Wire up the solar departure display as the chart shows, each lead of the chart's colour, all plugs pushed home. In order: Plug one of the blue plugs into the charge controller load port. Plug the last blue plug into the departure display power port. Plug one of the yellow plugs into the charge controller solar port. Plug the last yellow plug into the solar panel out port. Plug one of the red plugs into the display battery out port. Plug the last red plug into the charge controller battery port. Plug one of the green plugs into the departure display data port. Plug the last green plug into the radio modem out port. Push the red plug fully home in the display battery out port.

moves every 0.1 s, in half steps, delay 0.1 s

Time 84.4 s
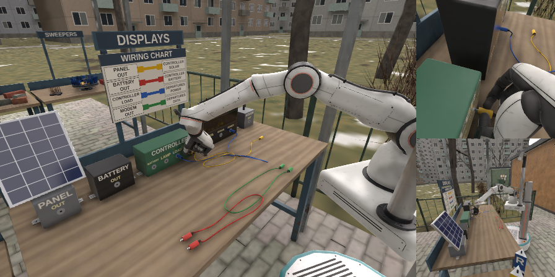C526 R478639490457589519572521566000t525551654i526580657m509564589r486561580l469559572e574536423

R496496502t504525486m500501500
R496496504t505526486i505477486r499501499
R496496504m500500499l501500499
R496494506m500500499
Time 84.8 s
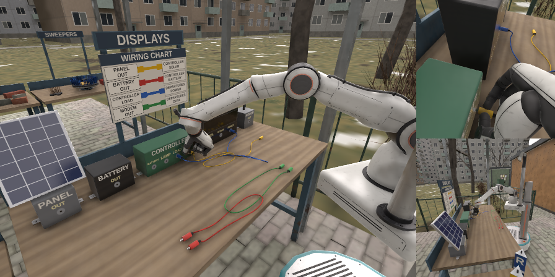C526 R477639491458589519573521566000t525551654i526579656m509564590r486561581l469559573e573537423

R494494506
R494494508
R492494508
R492494508
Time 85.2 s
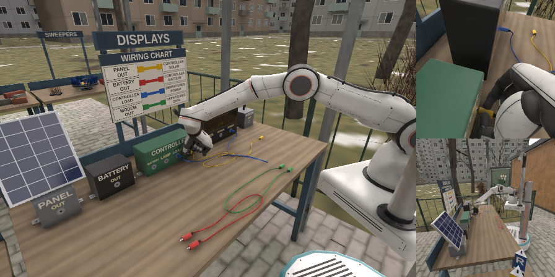C526 R477639491458589519573521565000t524552654i526579656m509564589r485561580l469559572e573538423

R492494508
R492494508
R492494508
R490494508
